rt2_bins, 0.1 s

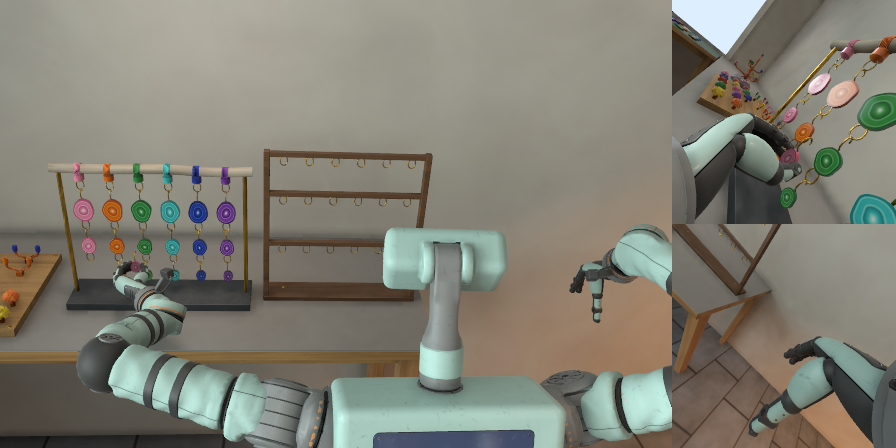R 386 -357 1024, 0 0 -100, 100 0 0, 81, tips 13 -10 103, 18 89 104, 3 90 105. L 676 572 921, 100 -1 0, -1 -100 -1, 16, tips 13 -24 104, 18 -52 105, 3 -54 105. Base. Camera -585 249 1707, 88 -9 -47, -8 -100 6

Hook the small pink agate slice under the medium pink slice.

0 128 128 128 128 128 128 0 128 128 128 128 128 128 128 128 128 130 147 122 128 128 128 251 128 128 128 128 128 128 128 128 128 128 128 128
